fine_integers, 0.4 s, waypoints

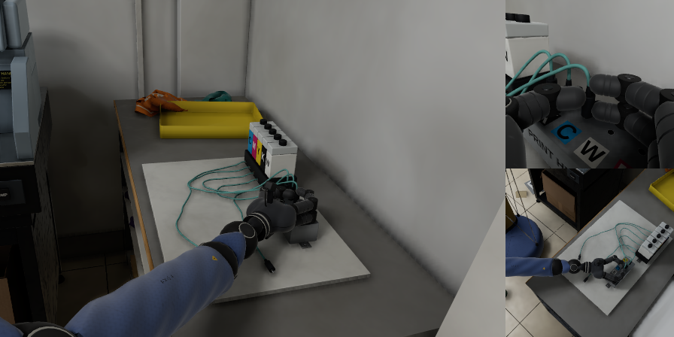R 1036 158 91, 77 64 -5, 64 -77 2, 4, tips 0 -16 158, 15 9 160, -15 13 160. Base. Camera 599 -710 620, 31 85 -44, 95 -31 7
103584,15795,9101,-18635,-6952,-17893,383,0,-1551,15839,1517,868,16027,-1517,1298,16022,0,0,0

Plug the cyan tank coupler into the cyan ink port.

103528,15770,7734,-18684,-6974,-17855,0,0,-386,15140,1517,-140,15422,-1517,253,15476,-2,0,0
